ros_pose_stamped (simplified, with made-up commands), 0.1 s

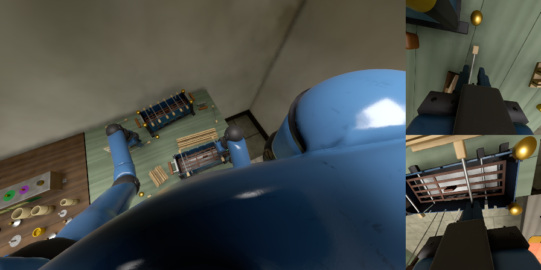R 260 -216 161, 1 15 -99, -7 -99 -15, 4. L 569 209 57, 2 -17 -98, -99 -12 0, 23. Base. Camera 85 -26 890, 39 -18 -90, -42 -91 0
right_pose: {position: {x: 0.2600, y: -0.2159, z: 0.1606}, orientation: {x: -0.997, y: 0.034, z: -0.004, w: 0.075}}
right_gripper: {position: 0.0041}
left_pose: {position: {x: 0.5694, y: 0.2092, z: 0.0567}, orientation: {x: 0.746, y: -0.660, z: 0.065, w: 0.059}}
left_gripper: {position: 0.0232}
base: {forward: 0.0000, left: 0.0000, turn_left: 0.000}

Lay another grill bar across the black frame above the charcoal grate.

right_pose: {position: {x: 0.2580, y: -0.2181, z: 0.1523}, orientation: {x: -0.997, y: 0.026, z: -0.001, w: 0.071}}
right_gripper: {position: 0.0000}
left_pose: {position: {x: 0.5699, y: 0.2092, z: 0.0564}, orientation: {x: 0.746, y: -0.660, z: 0.065, w: 0.059}}
base: {forward: -0.0001, left: 0.0001, turn_left: 0.000}
